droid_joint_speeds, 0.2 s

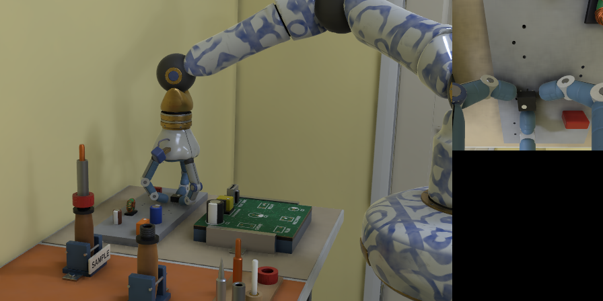R joints -118 -69 -129 75 -55 62 42, 531 -318 18, 0 0 -100, 69 -72 0, 28, tips 0 -22 133, 19 11 133, -19 11 133. Torso joints 542. Base. Camera 419 1029 455, 1 -97 -24, -100 -2 2

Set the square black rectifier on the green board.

[0.05, 0.02, 0.04, 0.07, -0.04, -0.02, -0.15, 0.87, 0.000, 0.000, 0.000, -0.013, -0.007, 0.003, 0.016, -0.009, 0.001, 0.000, 0.000, 0.000, 0.00]
